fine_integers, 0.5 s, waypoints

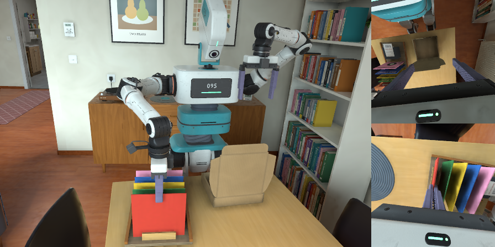R 598 -303 191, -4 1 -100, -99 11 4, 3. L 350 131 470, 0 0 -100, 0 100 0, 128. Base. Camera 1330 -383 730, -92 20 -35, 20 98 3
59766,-30274,19074,20770,-23247,-456,302,34962,13052,46997,0,-31409,3,12800,0,0,0

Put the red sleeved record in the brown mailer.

58584,-29377,38877,21872,-22739,-1033,39,34925,13067,47012,0,-31413,5,12800,-3,2,1
